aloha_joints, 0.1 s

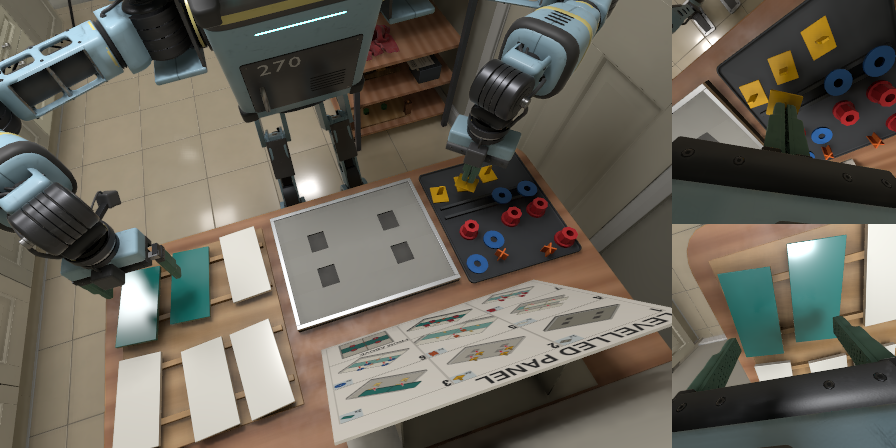R joints 118 71 -91 107 91 -90 37, 464 -401 107, 1 0 -100, 2 100 0, 110. L joints 116 55 -93 119 89 -87 18, 440 241 82, 1 0 -100, 72 69 1, 1. Torso joints 419. Base. Camera 811 -108 701, -50 9 -86, 30 95 -7
[2.027, 0.952, -1.626, 2.077, 1.546, -1.523, 0.319, 0.01, 2.068, 1.245, -1.596, 1.872, 1.588, -1.578, 0.643, 1.00, 0.419, 0.000, 0.000, 0.000]

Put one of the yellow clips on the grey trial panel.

[2.030, 0.781, -1.621, 2.001, 1.554, -1.525, 0.282, 0.00, 2.069, 1.245, -1.596, 1.872, 1.589, -1.578, 0.642, 1.00, 0.419, 0.000, 0.000, 0.000]
